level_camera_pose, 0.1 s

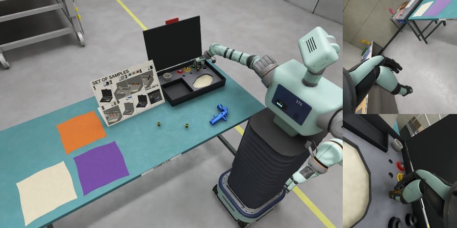R 202 1118 1461, -3 100 6, -99 -4 11, 10, tips 13 27 104, 18 49 105, 4 51 106. L 468 876 408, 0 100 0, 85 0 52, 50, tips 13 -8 105, 18 -71 105, 4 -71 105. Base. Camera 1180, 0 75 66, 100 0 0
R550780615497600506401496511010t500500500i500500500m500500500 L617719352500600500585500552050t500500500i500500500m500500500 B500500500

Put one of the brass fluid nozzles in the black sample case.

R550781615497600506401496511000t500512496i499494498m500493497
